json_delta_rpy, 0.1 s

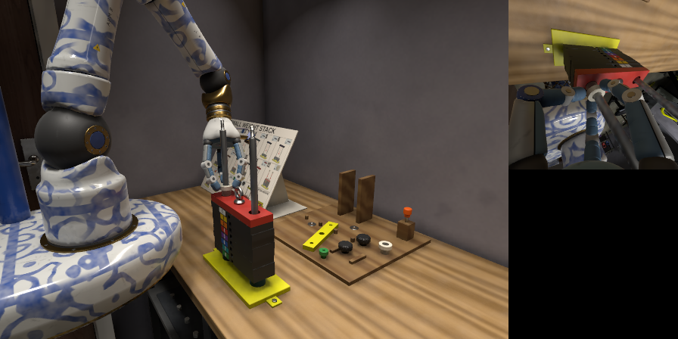R 344 14 198, -17 -43 -89, -31 -83 46, 27, tips 0 -20 132, 20 8 151, -21 8 151. Base. Camera 21 -615 431, 52 81 -28, 84 -54 -3

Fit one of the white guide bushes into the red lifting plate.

{"arm": {"position": {"x": -0.3, "y": -0.5, "z": -0.6}, "grip": 0.08}}
